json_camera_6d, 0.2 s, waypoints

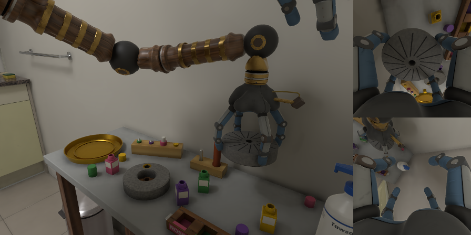R 263 -177 342, 42 73 54, 69 13 -71, 120, tips 0 -70 179, 70 0 179, 0 70 179, -70 0 179. L 212 76 633, 1 94 35, 10 34 -93, 152, tips 0 87 180, 87 1 179, 0 -84 179, -85 1 179. Camera 469, 1 -94 -34
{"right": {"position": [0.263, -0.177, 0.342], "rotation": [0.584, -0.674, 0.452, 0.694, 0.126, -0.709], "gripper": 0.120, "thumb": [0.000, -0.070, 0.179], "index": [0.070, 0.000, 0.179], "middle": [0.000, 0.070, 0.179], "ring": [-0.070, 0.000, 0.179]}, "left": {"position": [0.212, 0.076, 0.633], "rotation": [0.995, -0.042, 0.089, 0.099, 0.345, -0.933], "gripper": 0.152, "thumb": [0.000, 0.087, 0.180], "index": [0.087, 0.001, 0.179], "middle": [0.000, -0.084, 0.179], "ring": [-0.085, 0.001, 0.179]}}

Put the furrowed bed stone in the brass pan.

{"right": {"position": [0.262, -0.178, 0.342], "rotation": [0.584, -0.674, 0.452, 0.693, 0.124, -0.710], "gripper": 0.120, "thumb": [0.000, -0.070, 0.179], "index": [0.070, 0.000, 0.179], "middle": [0.000, 0.070, 0.179], "ring": [-0.070, 0.000, 0.179]}, "left": {"position": [0.164, 0.050, 0.650], "rotation": [0.999, -0.012, 0.036, 0.038, 0.339, -0.940], "gripper": 0.137, "thumb": [0.000, 0.064, 0.179], "index": [0.047, 0.000, 0.177], "middle": [0.001, -0.048, 0.177], "ring": [-0.048, 0.001, 0.176]}}
